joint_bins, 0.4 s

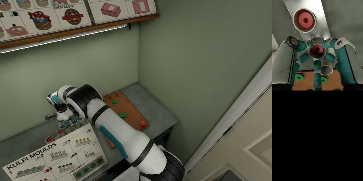R joints -19 62 64 2 54 79, 704 229 102, -1 2 -100, 48 -88 -3, 43, tips 0 -29 146, 28 -9 147, 17 23 147, -18 24 147, -28 -10 146. Torso joints 781. Base. Camera 11 141 912, 59 -42 -69, -57 -82 0

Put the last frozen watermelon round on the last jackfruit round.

129 128 129 128 128 127 69 128 128 128 128 128 128 128 128 128 128 128 128 128 128 128 128 128 128 128
